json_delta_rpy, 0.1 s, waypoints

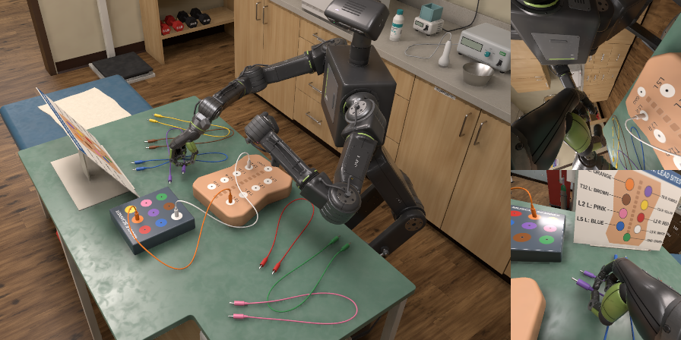R 606 92 933, -2 33 -94, 100 4 -1, 0, tips 18 36 106, 20 50 107, 7 45 63, -10 42 56, -22 42 51. L 365 148 1088, 44 -59 -68, 80 60 -1, 12, tips 18 -28 106, 18 -66 107, 7 -44 74, -10 -41 66, -21 -39 60. Base. Camera 474 1443 1989, -7 -78 -62, -100 8 1

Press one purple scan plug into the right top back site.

{"right": {"position": {"x": 0.7, "y": -0.3, "z": 11.6}, "rotation": {"roll": 0.1, "pitch": -0.2, "yaw": 0.5}, "thumb": {"thumb_x": 0.2, "thumb_y": 6.5, "thumb_z": -3.2}, "index": {"index_x": 0.2, "index_y": -5.9, "index_z": -4.3}, "middle": {"middle_x": 0.0, "middle_y": -0.7, "middle_z": 0.7}, "ring": {"ring_x": -0.1, "ring_y": 0.4, "ring_z": -0.4}, "little": {"little_x": 0.5, "little_y": -0.5, "little_z": 0.3}}, "left": {"position": {"x": 0.1, "y": 0.4, "z": -0.1}, "rotation": {"roll": -0.2, "pitch": -0.4, "yaw": 0.1}, "grip": 0.13, "thumb": {"thumb_x": 0.1, "thumb_y": -0.2, "thumb_z": -0.1}, "index": {"index_x": 0.0, "index_y": -0.1, "index_z": -0.1}, "middle": {"middle_x": 0.0, "middle_y": 0.0, "middle_z": 0.1}, "ring": {"ring_x": 0.0, "ring_y": -0.1, "ring_z": -1.5}, "little": {"little_x": 0.2, "little_y": 0.1, "little_z": 0.0}}}
